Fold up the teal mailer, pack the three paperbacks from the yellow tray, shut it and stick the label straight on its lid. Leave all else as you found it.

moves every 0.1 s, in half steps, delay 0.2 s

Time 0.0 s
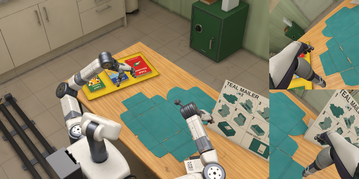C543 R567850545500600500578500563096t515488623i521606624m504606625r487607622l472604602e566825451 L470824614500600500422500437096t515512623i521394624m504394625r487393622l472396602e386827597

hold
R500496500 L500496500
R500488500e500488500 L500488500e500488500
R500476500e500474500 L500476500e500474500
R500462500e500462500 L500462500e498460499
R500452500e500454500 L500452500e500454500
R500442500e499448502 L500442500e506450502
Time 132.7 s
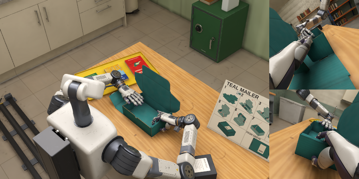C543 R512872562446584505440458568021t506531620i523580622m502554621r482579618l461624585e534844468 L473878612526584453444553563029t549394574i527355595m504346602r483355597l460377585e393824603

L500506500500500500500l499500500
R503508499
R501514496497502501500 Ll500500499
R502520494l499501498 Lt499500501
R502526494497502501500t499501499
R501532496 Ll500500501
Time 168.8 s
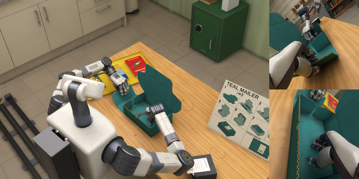C543 R502876579500600500480500598030t515524624i521569625m504569625r488570621l473572609e535839479 L460869632526592469441540570005t515468624i521448625m504448625r487449622l472447609e389814607

Lr501504498
Lt501485495i499507497r501505498
Ri500501501 Lm500503499
Rt502498501 Lr501504498
hold
L503502503
L504498501499500502500
L506492502501500503500
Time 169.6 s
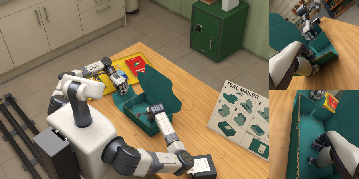C543 R502876579500600500480500598030t515524625i521569626m504569625r488570621l473572609e535839479 L460869632526591469441540570000t515465623i520452624m504451625r487451622l472451609e389814607

L506488500503500505500
L508482496506498506500
L511474493512498510500
Rt502498500 L516466488515500513500
Ri501502500 L520462483517500514500
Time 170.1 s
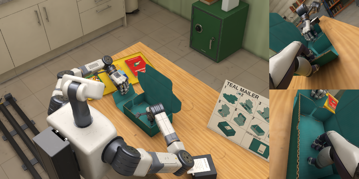C543 R502876579500600500480500598030t515524625i521569626m504569625r488570621l473572609e535839479 L461866631522593472439536571000t515465623i520452624m504451625r487451622l472451610e387813607

L524462476520500517500i500507498m500504498
L527462473522498517500i500506498l500501499
L533464469521498519500e498464508
Rt501499501i500502500 L534466465521500519500
L537472462521500519500m501503499
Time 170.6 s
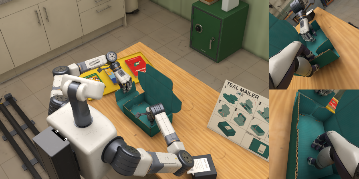C543 R503876579500600501480499598030t515524624i521569625m504569625r488570621l473572609e535839479 L465857626509599488436515575000t515465624i520452625m503451624r487451622l472451609e382806609

L537480462522500517500
L537486462524500518500
L540490460524500518500
Ri500501501 L539496462520498517500
L534500467516498516500
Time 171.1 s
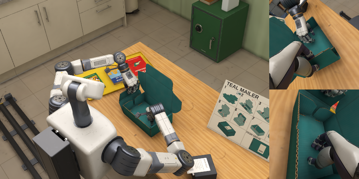C543 R503876579500600500480500598030t515524624i521570625m504569625r488570621l473572609e535839479 L474850615490599511437486576000t515465624i520452625m504452625r487451622l472450609e388798611

L524504478512500510500i500505498
Rt501498501 L513504492507500504500
hold
hold
hold
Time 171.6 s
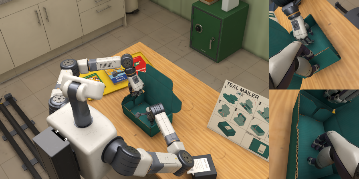C543 R502876579500600500480500598030t515524624i521569625m504569625r488570621l473572609e535839479 L478850610482596520438473574000t515466624i521452625m504452625r487451622l472450610e394797611

Lt500489497i499504499m500502499r501503499
Lt500496499i500501499m500501499r500501500l500501500
Lt500501500i500499500m500499500r500499500l500499500
Lt500503500i500497500m500497500r500496500l500497500
Lt500504500i500495500m500494500r500495499l500495500
Ri500501500 Lt500516499i500484500m500479501r499478501l499473499
Lt500529499i500471501m500469501r499467500l499472500
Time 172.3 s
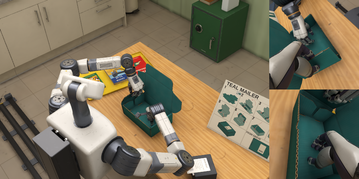C543 R502876579500600500480500598030t515524624i521569625m504569625r488570621l473572609e535839479 L478850610483596520438474574003t515468624i521451625m504451625r487450622l472448610e394797611

Lt500530498i500477501m500475500r500474499l499477499
Lt500523497i500482500r501487498l501489499
Lt502512498
Lt502496501
Lt501489502
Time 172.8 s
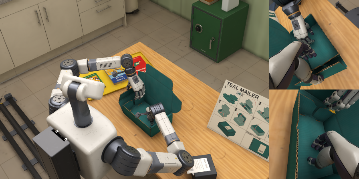C543 R502876579500600500480500598030t515524624i521570625m504569625r488570621l473572609e535839479 L478850611483597520438474574066t515502623i521423625m504419625r487418622l471418609e394797611

Lt500488502
Lt500491501
Lt499493500
Lt498495500
hold
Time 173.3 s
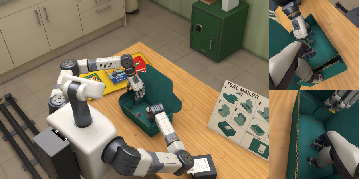C543 R502876579500600500480500598030t515524624i521569625m504569625r488570621l473572609e535839479 L478850611483597520438474574061t516494624i521418625m504419625r487418621l472416609e394797611

hold
Lt499499501
hold
L503500503
Ri500500501 L503486503t499500500e506488502
L503466505497500501500e499480502
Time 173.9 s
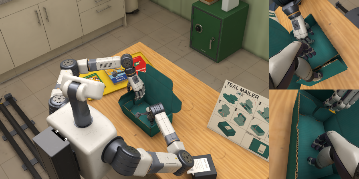C543 R502876579500600500480500598030t515524624i521570625m504569625r488570621l473572609e535839479 L478850611483597520438474574058t515491625i521418625m504419625r487418621l472416609e394797611

L494448511494500498500t500501499e489474503
Re501506492 L483444522490500493500t501501499e477482501
L464462541483500486500t501500500
Ri500501500 L448488559476500482500t501497500
L437508566473500479500
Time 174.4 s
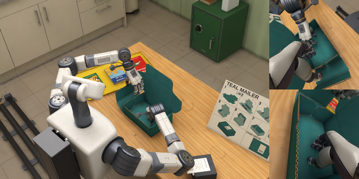C543 R502876579500600501480499598030t515524625i521569626m504569625r488570621l473572609e535839479 L476839613486598515437479575059t515492624i521418625m504419625r487418621l472416609e392793612

L436512568472500476500t500497500
L437514566472500476500
L440514565473500479500
Ri500502500 L443514562474498481500e483510495
L449512555476498482500
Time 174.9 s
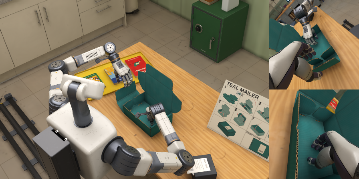C543 R502876579500600500480500598030t515524625i521569626m504569625r488570621l473572609e536838479 L459840629507599490436512576055t515488624i521418625m504419625r487418621l472416609e378798609

L461510544481500486500
L470510535487500489500
Ri500501500 L485506520493500496500
L497504510496500499500
hold
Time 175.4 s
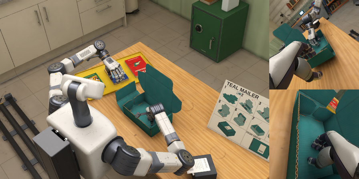C543 R502876579500600500480500598030t515524624i521569625m504569625r488570621l473572609e536838479 L450842637519595477438530572055t515488624i521418625m504419625r487418621l472416609e377800609

hold
hold
L494516511
L488530519
L484550522
Rt502497500 L486564519498500499500
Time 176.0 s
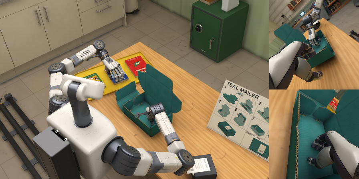C543 R502876579500600500480500598030t515525624i521570625m504569625r488570621l473572609e535838479 L450842638519595476438531572055t515488624i521418625m504419625r487418621l472416609e378801609

L493582510497500497500
L501588504495500496500
Rt502498501i501501501 L511588493495500496500e527534496
L521572479495500496500e516528495
L534540458494500494500e494520494
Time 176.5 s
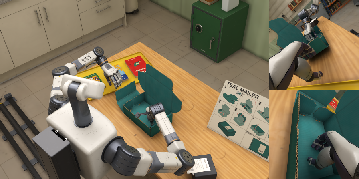C543 R502877579500600500480500598030t515524624i521569625m504569625r488570621l473572609e536838479 L447861641521594473439534571055t515488624i521418625m504419625r487418621l472416609e384809608

L547504444490500493500
Rt501499501 L553476439485500489500
L552466443478502484500
L554470442471504485500
Ri500501500 L557478438468506488500
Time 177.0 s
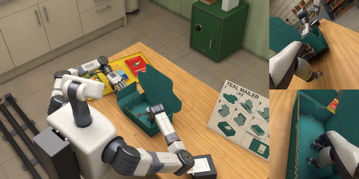C543 R503876579500600501480499598030t515524624i521569625m504569625r488570621l473572609e536838479 L456865630526590466441543569055t515488624i521418625m504419625r487418621l472416609e382812607

L560486435471510497500
Rt501499501i499501500 L562492436479512506500
L556498444492514518500m500498501
L545504458504512528500
L532508470512510533500m500498501
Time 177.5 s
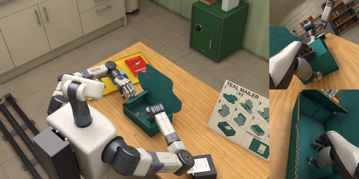C543 R502876579500600500480500598030t515524624i521569625m504569625r488570621l473572609e536838479 L470859613529579445448561560054t515488624i521418625m504420624r487418621l472416609e388818605

L524510483517508533500
L513510492512506521500
L506506500
Lr501500500
Ri501500501
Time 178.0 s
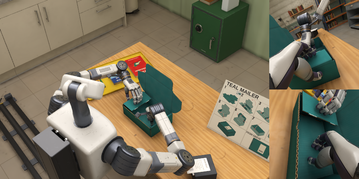C543 R502876579500600500480500598029t515525625i521570625m504569625r488570621l473572609e536838479 L476860605504587451441542569056t515488624i521418625m504417626r487417621l472416609e396815607

hold
L503510503503500505500t500488500i500512500r500512500l500512500
L506518502505502512500
Ri500501500 L506524502506502514500t500501500i500512500r500499500l500511500
L503526503505502512500t500495499i500501500m500502499r500501500l500499500
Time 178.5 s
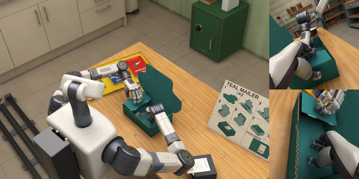C543 R502876579500600500480500598030t515524625i521569626m504569625r488570621l473572609e536838479 L476861606503588452441540570050t515485625i521424625m504417626r488421622l472422609e396815607

Rt501499500 L501526504505500506500t500494499m500503499r500501500
L498524508505500504500t500491499i500499500m500504500r500501500l500498500
Ri500501500 L498522508503500503500i500503499m500503500r500501500l500501500
L498522508503500503500i500505499m500503500r500501500l500503500
L498522508503500503500t499496500m500503500l500503500
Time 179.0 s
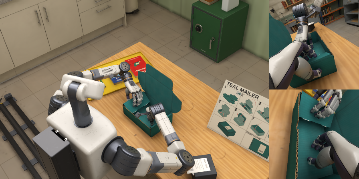C543 R502876579500600500480500598030t515524624i521569626m504569625r488570621l473572609e536838479 L475865607496590456439533572040t516480624i521429625m504421625r488423622l472425609e399815607

Ri500501500 L495520509503500503500
L495518509503500503500t499497500i499504500m500502500r500501500l500502500
L495516509t500494499m500503500l500502500
L497514510t500493499i500504500r500501500l500502500
L498510508499500502500t501493498i500505499m500503499r500502500l500502500
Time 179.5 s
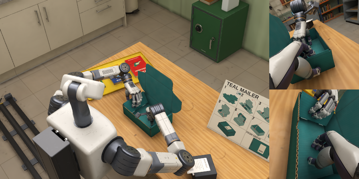C543 R502876579500600500480500598030t515525624i521570625m504569625r488570621l473572609e536838479 L474869608494591458438529573032t515475624i521432625m504424625r488424622l472429609e399816607

Lt501493499i500507499m500503500l500503500
Lt500493499i500509499m500503500l500501500
Lt500493499m500503500r500502500l500501500
R501502503 L501504503t500491498i499511498m500504500l500502500
R501502503500500500500 L501504503t501489497i499513497m500504499r500502500
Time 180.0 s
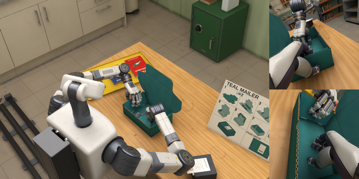C543 R502876579500600500480500598030t515525624i521570625m504569625r488570621l473572609e536838479 L474870609494591458438529573023t516468623i521432626m504429625r488427622l472430609e400816607

Ri500499500 Lt501488496i499513497m500504499r500502499
Lt501486496i499513497m500504499r500503499l500502500
Rt499501500 Lt501485495i499514496
Lt501484495i500515496m500504499l501502499
R500512500 L499504502501500498500t501483494m500504499r500501500l501503499
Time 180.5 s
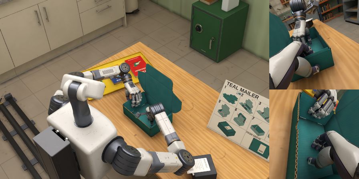C543 R503876580500600500480500598031t516524625i521569625m504569625r488570621l473572609e536838479 L474870609493591458438529573020t516467623i521434626m504432625r488430621l472432610e400816607

R501526498 Lt501485495i500514496m500503499l500502500
R501530496 L499504504501500498500t500489497i499511497m500502500l500501500
Lt500493498i499510497m500501500
Rt499501500 Lt500495499i499508498m501500500r500499501
Lt499498499i500507498m500499500
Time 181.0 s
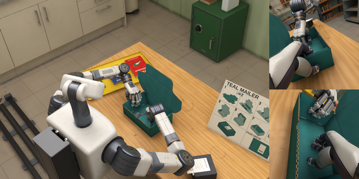C543 R502876579500600501480499598030t515524624i521569625m504569625r488570621l473572609e535838479 L474869609494591459438529573019t516468623i521434626m504432625r488431621l473433609e400816607

Lt499499500i500506499
Lt500493501i500507500m499508501r499508501l500488500
Lt502483498i500512498m500514494r499514495l503490500
Lm500514494r500514495l502486499
L499506504500500500500t502483496i500510497m501513494r501514495l501486498
Rt500502501 Lm501511496r501514494l498487498
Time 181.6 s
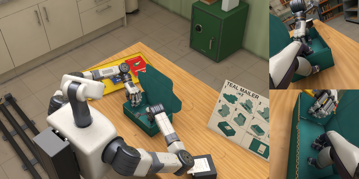C543 R502876579500600501480499598030t515524624i521569625m504569625r488570621l473572609e535839479 L474869609494591459439529573018t515468625i521435627m504435626r487434622l473424609e400816607

L499506504l497487497
Lt501482495m500509496l496487496
Ll497487495
Lt501481495m500508497l497488494
Ll498490494
